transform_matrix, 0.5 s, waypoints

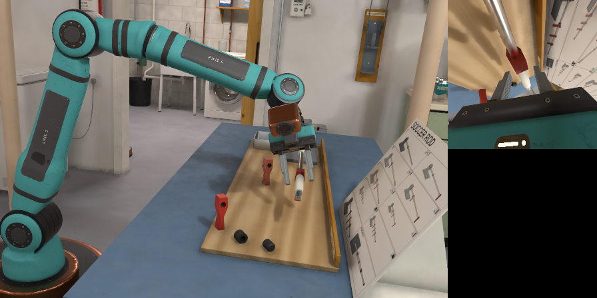R 832 -5 910, 29 -48 -83, 95 5 30, 46. Camera 880 -1003 1264, -22 93 -29, 97 25 6
matrix: 0.101 0.952 0.290 0.832 0.873 0.055 -0.485 -0.005 -0.477 0.302 -0.825 0.910; gripper: 0.046

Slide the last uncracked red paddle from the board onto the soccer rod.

matrix: -0.349 0.875 0.336 0.714 0.744 0.477 -0.467 -0.101 -0.569 0.087 -0.818 0.929
